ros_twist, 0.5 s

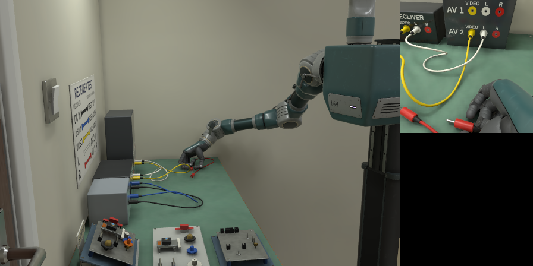R 365 -571 -1, 21 54 -82, 93 -38 -1, 8, tips 18 31 106, 18 64 107, 6 44 74, -10 40 66, -21 39 60. Base. Camera 874 922 495, -34 -92 -21, -94 35 -1

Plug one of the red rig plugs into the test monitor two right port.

twist: {linear: {x: 0.000, y: 0.000, z: 0.000}, angular: {x: 0.00, y: 0.00, z: 0.00}}
gripper: {position: 0.001}
thumb: {thumb_x: 0.000, thumb_y: 0.002, thumb_z: 0.000}
index: {index_x: 0.002, index_y: -0.012, index_z: 0.001}
middle: {middle_x: 0.000, middle_y: 0.000, middle_z: 0.000}
ring: {ring_x: 0.000, ring_y: 0.000, ring_z: 0.000}
little: {little_x: 0.000, little_y: 0.000, little_z: 0.000}
cmd_vel: {linear: {x: 0.000, y: 0.000}, angular: {z: 0.000}}
